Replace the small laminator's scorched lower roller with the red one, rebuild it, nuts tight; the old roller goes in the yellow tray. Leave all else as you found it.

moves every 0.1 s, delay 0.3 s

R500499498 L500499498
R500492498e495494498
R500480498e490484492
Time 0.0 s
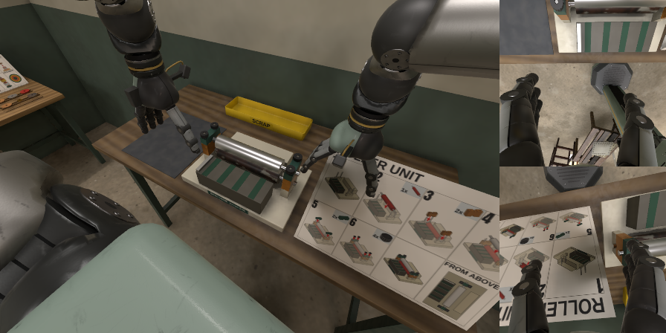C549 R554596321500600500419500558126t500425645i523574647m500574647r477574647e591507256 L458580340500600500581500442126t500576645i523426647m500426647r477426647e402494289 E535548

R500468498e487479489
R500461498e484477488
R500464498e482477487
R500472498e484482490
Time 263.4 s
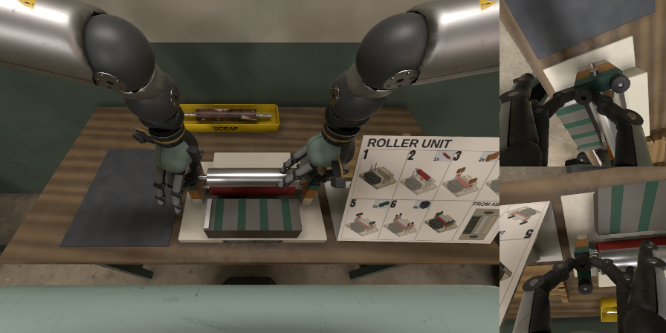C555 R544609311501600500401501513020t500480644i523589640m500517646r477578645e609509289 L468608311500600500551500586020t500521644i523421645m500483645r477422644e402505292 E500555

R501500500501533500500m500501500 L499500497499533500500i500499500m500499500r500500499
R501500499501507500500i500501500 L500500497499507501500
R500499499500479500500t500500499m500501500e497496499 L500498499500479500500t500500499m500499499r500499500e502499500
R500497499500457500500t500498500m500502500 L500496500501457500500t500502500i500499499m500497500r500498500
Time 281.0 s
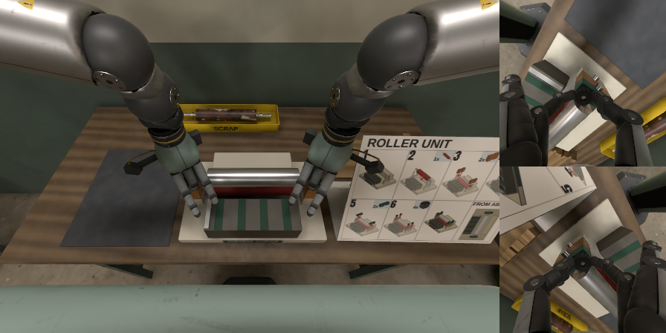C555 R544609311501600500437500422021t500480644i523590639m500518646r477591639e608507288 L467608311500600500454500589020t500521644i523407637m500483646r477408637e401508293 E500555

R500500499501554500500t500506498i500502499m500491497r500497502e501504502 L501499498500554500500t500492497i500501501m500510496r500506503
R500499499501555500500i500499500 L501499498499555500500t500493498i500504502m500509497r500506503
R500499500500554500500t500504499m500494498r500499500 L501499498499554500500t500495499i500503502m500506498r500503502e504495499
R500500500500555500500t500502499i500497501m500498499r500501499 L501500498500555500500t500498499i500501500m500502499r500499500
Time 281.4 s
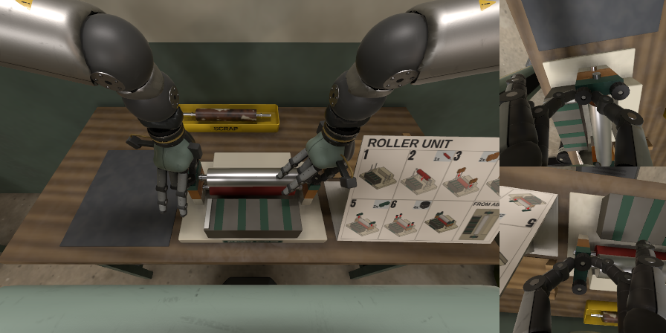C555 R544609311501600499400501492021t500480644i523584643m500519646r477586642e609509289 L467608311500600500533500594021t500522645i523411640m500483646r477416642e401506292 E500555

R501499499500551500500t500501500i500501500m500501500r500502499e500503501 L501499497500551500500t500501500i500497498m500501500r500497498
R501499499500532500500t500500499 L500499497500532500500m500500499r500497498
R500500499500507500500t500499500m500501500 L500500498500507500500t500501500i500498499
R499500499500479500500m500501500 L500500499500479500500t500501500m500500499
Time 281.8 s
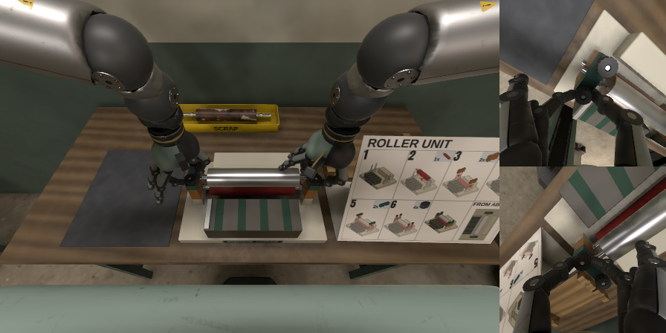C555 R544609311500600500427500568022t500479645i523584643m500518646r477584643e610511290 L467608311500600500592500540022t500522645i523414642m500482646r477420644e402504291 E500555

R499499499500457500500t500497500i500499500m500503500 L500499499500457500500t500503500m500498500e500502502
R500499499500447500500t500494500i500503498m500505500r500505496 L500499499500447500500t500505500i500496497m500494500r500493496
R500499498500445500500t500494500i500511492r500508495e497495499 L500499498500446500500i500491493m500493501r500489493
R500500498500445500500i500512491r500509494 L500500498500445500500t500502500i500490493m500495501r500488492
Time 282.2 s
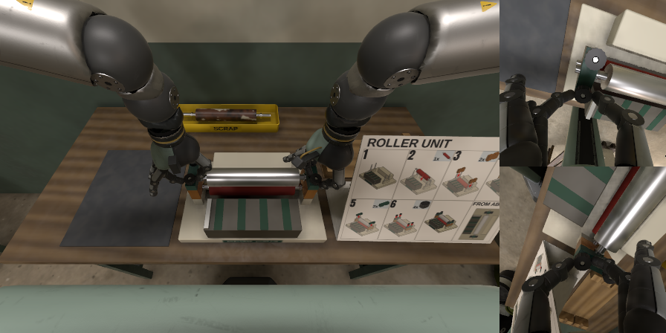C555 R544609311500600499437500578025t500478645i523586642m500520646r477586642e610511290 L467608311500600500596500527025t500523645i523411640m500481646r477418643e402504291 E500555

R500499499500447501500t500498500i500512491r500511492e497495498 L500500499500446500500t500501500i500491493r500490493e500503503
R500499499500446501500i500509493 L500499499501446500500i500494495r500493495
R500499499501445501500t500501500i500506495 L500499499501446501500r500495497
R500500498500446500500r500504496e497496499 L500500499500447500500i500497498r500496497e500505503
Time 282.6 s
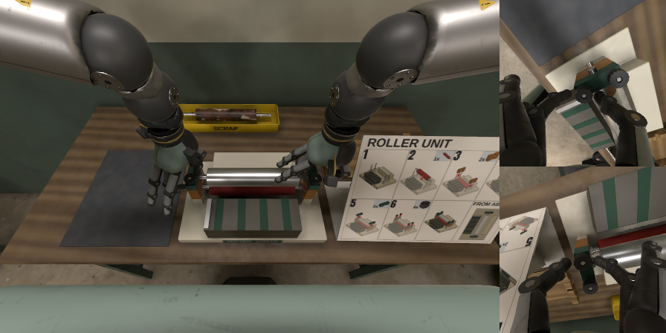C555 R544609311501600500400501508035t500472645i523593637m500525646r477593637e609509289 L467608311500600500547500588035t500527645i523404635m500475646r477409637e401506292 E500555

R500500499500446500500i500501499r500503497 L500500499500446500500r500496497
R500499499500446500500i500503497r500503497e497495498 L500499499500445500500
R500499499500446500500t500501500i500503498m500499500 L500499499500446500500t500499500m500502500r500497498
R500499499500445501500t500505500m500496500 L500499499501445500500t500495500m500505500e499504502
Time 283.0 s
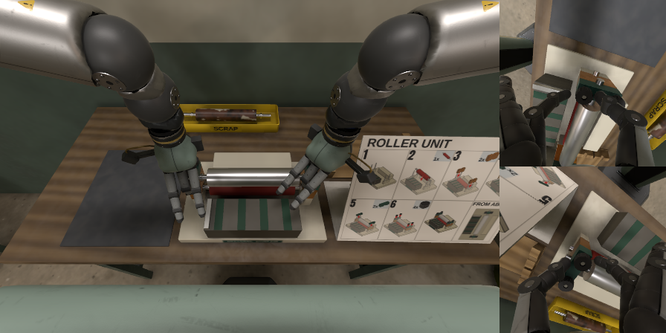C555 R544609311500600500426500433036t500472645i523601631m500525646r477600632e608507288 L467608311500600500469500595036t500528645i523398630m500474647r477401632e401507293 E500555

R500499499500449501500 L500500499501449500500m500505500
R500499499501469500500t500505500m500496500 L501500499500469500500t500495500m500505500
R500500499501489500500t500505500m500496500e498497500 L500499499t500495500m500506500
Rt500505500m500496500 Lt500499500m500502500
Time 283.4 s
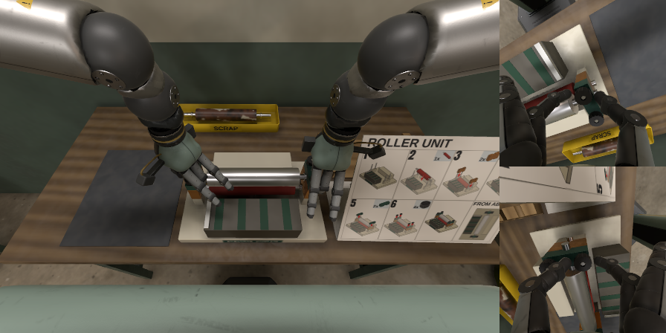C555 R544609311500600500499500400034t500473645i523601630m500524646r477599632e608506287 L467607311500600500409500541033t500527645i523399631m500475647r477397629e400509293 E500555

R500499498t500503499m500496499 L500499499t500494498i500499499m500510496r500502501
R500499498500504500500t500511496i500496503m500482493r500501499 L500499499500504500500t500486495i500502502m500522491r500504504
R500500499500523500500t500521490i500494505m500468484r500498501 L500499499500522500500t500478490i500505504m500532483r500506505e502497499
R500499499500543500500t500529485i500494505m500459475r500495504 L500499499500543500500t500474488i500507506m500537479r500506505
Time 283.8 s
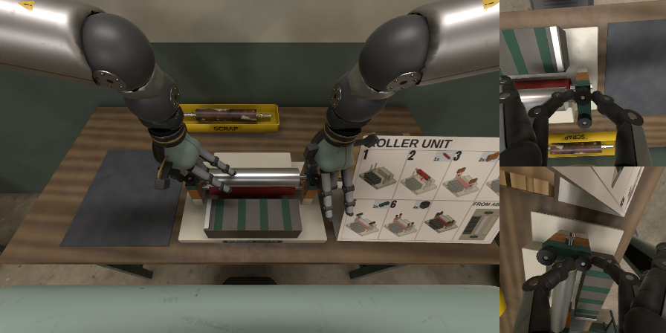C555 R544609311500600501527501404025t500478645i523602629m500521647r477599632e608505287 L467608311500600500401500515025t500523645i523399631m500480647r477397629e400510294 E500555

R500499499500552500500i500494505r500495504 L500499499500552500500t500475488i500507506m500536479r500506505
R500499499500554499500t500530485i500494505m500458475r500496503e499503503 L500498499500554500500t500474488i500507505m500536479r500506505e502495498
R500498499500555499500t500529485i500493505m500459475r500497502 L500498498500555500500m500536480r500507505
R499498499500555500500i500493504e500503502 L501498498500555500500e503494498
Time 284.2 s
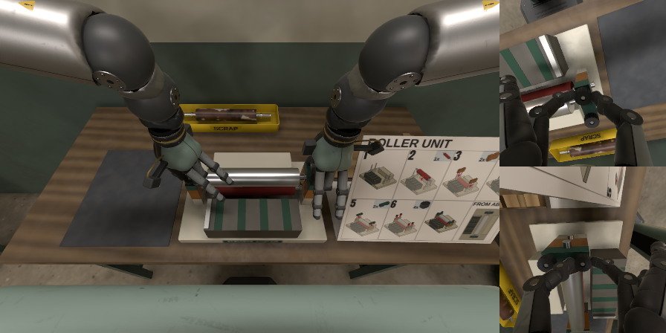C555 R544609311500600500494500400020t500480644i523598633m500518645r477595636e608506287 L467608311500600500411500546020t500521644i523404635m500483646r477402633e400509293 E500555

R500498499500555500500i500493504 L501499498500555500500
R500498499501555500500t500528486i500493504r500498501 L501498498500555500500t500475489r500504502e503495499
R500498500501554499500i500493504r500497502 L501498498500554500500m500535481r500504502
R500498500500554500500i500493504r500497502e499502503 L501499498500554500500i500497498r500504502e503496498
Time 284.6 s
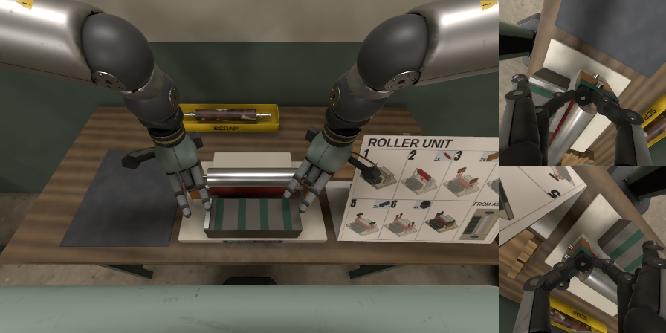C555 R544609311500600500423500436020t500481644i523590639m500518645r477590639e609507288 L467608311500600500472500596020t500520644i523413641m500483646r477410639e401507292 E500555

R500498500500554500500 L501498497499554500500r500505503
R500498500500554500500t500522491m500468484 L501498497499554500500t500481492i500498499m500527487r500503502e503495498
R500498500500555499500t500508497i500501499m500488496r500501500 L501499497500555500500t500493498i500499500m500510497r500500499
R500498500501550499500t500500499i500503498m500500501e499502502 L501498497500550500500t500501500m500499500r500497498
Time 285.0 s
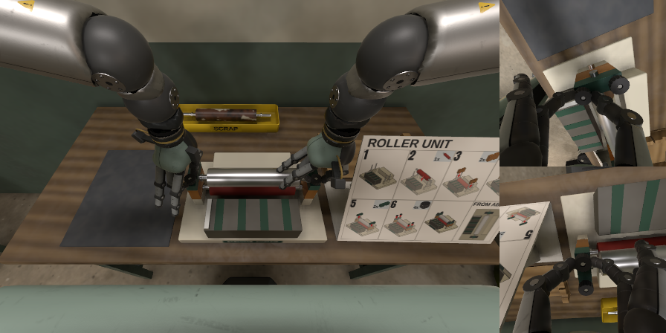C555 R544610311500600499401500514020t500481644i523582643m500518645r477587641e609509289 L467608311500600500552500585020t500521644i523414642m500483646r477415642e402505291 E500555

R500499500501531499500t500500499m500501500 L500499497500532500500i500501500
R501499499500507500500t500500499i500502499r500501499 L500499497500507500500t500501500r500498499
R500499499500479500500m500501499 L500499498500479500500t500501500m500500499
R500499499500457500500t500498500m500503500r500503498e497496500 L500499499500457500500t500503500i500496497m500498500r500499499e500502502
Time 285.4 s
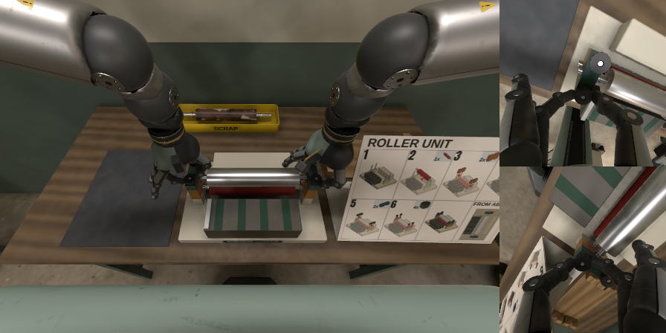C555 R544609311500600499441500581022t500479644i523581644m500518646r477587641e610511290 L467608311500600500597500522022t500521644i523414642m500482647r477417642e403503291 E500555

R499499499500447500500t500497500m500504500r500505497 L500500499500448500500t500506500i500493496m500494500r500493496
R499500498500445500500t500497500m500504500r500505497 L500500499500445500500t500507500i500488492m500493500r500489493
R500500498500446500500i500507496r500508495e498496499 L500500499500445500500t500505500i500483488m500495500r500488492e499504503
R500499499500445501500t500498500i500512493r500508494 L500499499501445500500t500501500i500488491m500498500r500490492
